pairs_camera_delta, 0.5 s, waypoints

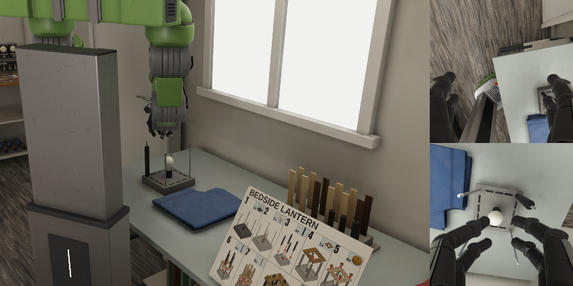R -230 -40 1798, -4 94 35, -81 -23 54, 30, tips 19 -24 146, 18 23 146, -18 23 146, -18 -23 146. L -591 -169 1830, -3 94 34, 87 -14 47, 126, tips 18 74 147, 18 -74 147, -18 -74 147, -18 74 147. Base. Camera 826, 4 -94 -34

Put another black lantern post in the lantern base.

R: position x=+186 y=+38 z=-82 rotation rx=+0.3 ry=-22.3 rz=-8.5 grip=+1 thumb thumb_x=+0 thumb_y=+0 thumb_z=+0 index index_x=+0 index_y=+1 index_z=+0 middle middle_x=+0 middle_y=+1 middle_z=+0 ring ring_x=+0 ring_y=-1 ring_z=+0 | L: position x=+1 y=+0 z=-1 rotation rx=+0.1 ry=+0.0 rz=+0.1 | base forward=+0 left=+0 turn_left=+0.0
